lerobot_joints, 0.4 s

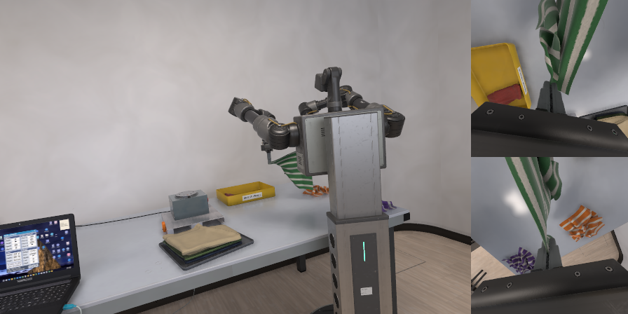R joints 119 -7 -113 78 -69 34 86, 531 24 312, 0 0 -100, 100 0 0, 2. L joints 123 31 -127 103 -66 23 -111, 531 272 283, 0 0 -100, -100 -1 0, 2. Torso joints 762. Base. Camera -1228 448 545, 99 2 -12, 1 -99 -11
{"right_j1.pos": 119.1, "right_j2.pos": -7.3, "right_j3.pos": -113.5, "right_j4.pos": 78.5, "right_j5.pos": -69.0, "right_j6.pos": 33.5, "right_j7.pos": 85.7, "right_grip.pos": 2, "left_j1.pos": 123.4, "left_j2.pos": 31.0, "left_j3.pos": -126.8, "left_j4.pos": 103.4, "left_j5.pos": -65.6, "left_j6.pos": 23.3, "left_j7.pos": -111.2, "left_grip.pos": 2, "t1.pos": 762.1, "forward.pos": 0.0, "left.pos": 0.0, "turn_left.pos": 0.0}

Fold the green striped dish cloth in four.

{"right_j1.pos": 119.1, "right_j2.pos": -7.1, "right_j3.pos": -113.4, "right_j4.pos": 78.6, "right_j5.pos": -69.0, "right_j6.pos": 33.5, "right_j7.pos": 85.8, "right_grip.pos": 0, "left_j1.pos": 123.4, "left_j2.pos": 30.9, "left_j3.pos": -126.8, "left_j4.pos": 103.5, "left_j5.pos": -65.6, "left_j6.pos": 23.2, "left_j7.pos": -111.3, "left_grip.pos": 0, "t1.pos": 762.1, "forward.pos": 0.0, "left.pos": 0.0, "turn_left.pos": 0.0}
